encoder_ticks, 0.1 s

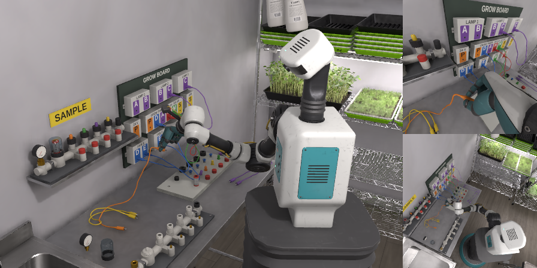R joints 8 42 126 6 -100 101, 451 -437 257, 52 9 -85, 16 -99 0, 0, tips 15 36 124, 16 56 125, 6 45 62, -10 43 56, -22 42 51. Torso joints 430. Base. Camera 272 1067 975, 1 -92 -40, -100 -1 0
2137,2521,3477,2113,907,3197,0,15,36,124,16,56,125,6,45,62,-10,43,56,-22,42,51,430,0,0,2048

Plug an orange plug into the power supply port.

2137,2520,3477,2113,906,3197,0,18,58,115,20,36,116,6,45,62,-10,44,56,-21,41,51,430,0,0,2048
